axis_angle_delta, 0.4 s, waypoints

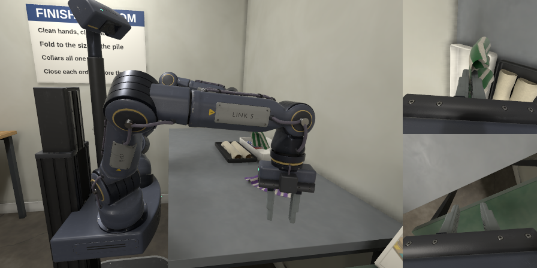R 469 -421 114, 0 0 -100, 94 -34 0, 38. L 668 202 184, 65 0 -76, -76 0 -65, 4. Base. Camera 221 -826 401, 15 96 -22, 99 -15 1

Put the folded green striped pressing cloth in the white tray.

right position: 0.0 0.0 0.0
left position: 10.7 7.3 -1.8; rotation: 0.00 -1.00 0.01 5.4; gripper: 0.4
base: 0.0 0.0 0.0
